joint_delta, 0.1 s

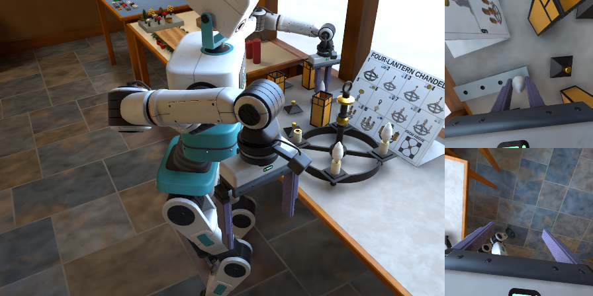R joints 31 126 -24 81 -60 106 -152, 234 -619 1145, 0 0 -100, -77 -64 0, 128. L joints 90 75 -97 89 -90 83 -49, 443 482 853, 0 0 -100, -89 -45 0, 33. Torso joints 326. Base. Camera 264 -1138 1701, -14 80 -59, 99 13 -5

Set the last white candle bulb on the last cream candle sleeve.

R501500500500500500500500 L513515510532500524576468 B500500500
